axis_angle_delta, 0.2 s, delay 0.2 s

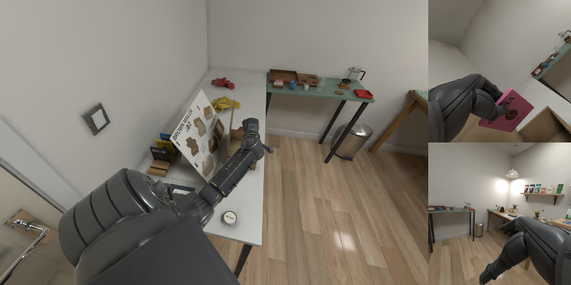R 417 -327 264, 42 55 -72, 91 -24 34, 81, tips 13 -10 103, 18 89 104, 3 90 105, -11 90 102, -24 88 86. L 623 457 203, 47 56 -69, -54 -44 -72, 3, tips 13 -29 104, 19 -45 106, 4 -44 105, -11 -41 103, -23 -41 92. Base. Head 52 43. Camera 103 64 695, 45 58 -68, 79 -61 0

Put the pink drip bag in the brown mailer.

right position: 0.0 0.0 0.0; thumb: 0.0 0.0 0.0; index: 0.0 0.0 0.0; middle: 0.0 0.0 0.0; ring: 0.0 0.0 0.0; little: 0.0 0.0 0.0
left position: 1.4 2.5 -7.8; rotation: -0.75 0.60 0.30 5.9; gripper: 0.0; thumb: -0.2 -2.7 -1.3; index: -0.3 1.9 -0.9; middle: 0.0 0.5 -0.2; ring: 0.1 0.5 -0.2; little: 0.0 -0.1 0.0
base: 0.0 0.0 0.0
head: -0.1 0.0
